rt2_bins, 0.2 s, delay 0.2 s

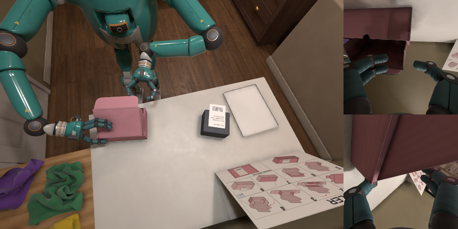R 656 -63 91, 5 85 -52, -48 48 74, 87, tips 0 -53 146, 12 52 146, -12 52 147. L 512 95 116, 94 -17 -30, 18 98 -2, 48, tips 0 33 129, 12 -32 131, -12 -32 130. Base. Camera 836 217 751, -36 2 -93, 7 100 0

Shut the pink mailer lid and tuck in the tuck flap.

0 128 128 128 128 128 128 79 128 128 128 128 128 128 128 128 128 120 122 133 135 153 118 157 128 128 128 128 128 128 128 128 128 128 128 128
